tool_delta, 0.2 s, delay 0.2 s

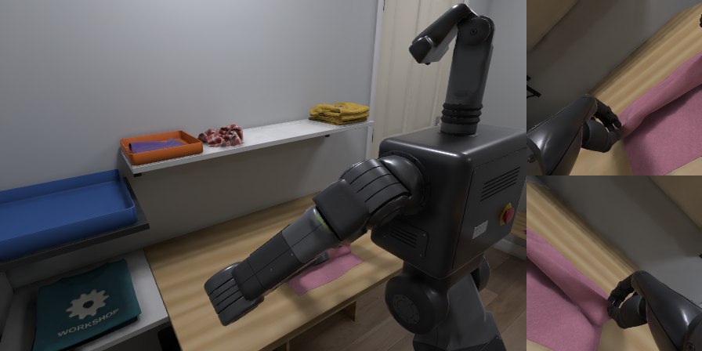R 293 649 981, -16 96 21, -59 -26 77, 0, tips 16 42 122, 21 57 125, 5 57 125, -13 52 122, -28 55 109. L 67 651 833, -11 97 23, 41 26 -87, 0, tips 15 -43 123, 21 -57 126, 4 -55 125, -13 -50 122, -28 -53 109. Base. Camera 1493, -2 35 94, 100 5 0

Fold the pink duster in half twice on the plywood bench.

R500486514500500500500t501510496i500492497m499497498r500500500 L501513512t502489496i499510497m500505498r500500500 B500500500
